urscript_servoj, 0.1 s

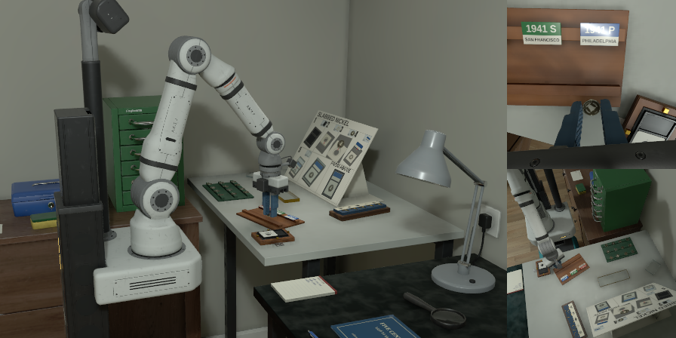R joints -7 11 131 0 38 -17, 428 47 49, 0 0 -100, 40 -92 0, 21. Torso joints 406. Base. Camera -278 -1703 681, 34 91 -25, 94 -35 0
servoj([-0.1259, 0.1951, 2.2873, 0.0040, 0.6572, -0.2897])
rq_move(207)
set_torso([0.406])
set_base([0.000, 0.000, 0.0000])

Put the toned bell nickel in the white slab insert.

servoj([-0.0580, 0.1628, 2.3275, 0.0055, 0.6475, -0.0532])
rq_move(212)
set_base([0.000, 0.000, 0.0001])
